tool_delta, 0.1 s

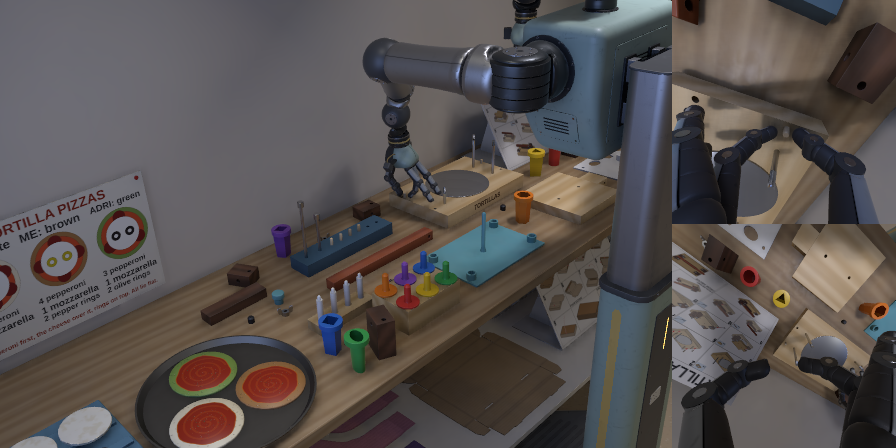R 488 626 2015, 0 100 0, -15 0 -99, 28, tips 0 -24 129, 23 101 131, 0 22 131, -23 103 129. L 128 887 1835, 8 100 2, -83 6 55, 17, tips 0 19 144, 23 -91 138, 0 -15 147, -23 -91 139. Base. Camera 949, -4 47 88, 100 8 0

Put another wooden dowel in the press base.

R500500500500500500499t500500500i500501499m500500500r500500500 L500499498500500500501t500500500i500501499m500500500r500500500 B500500500
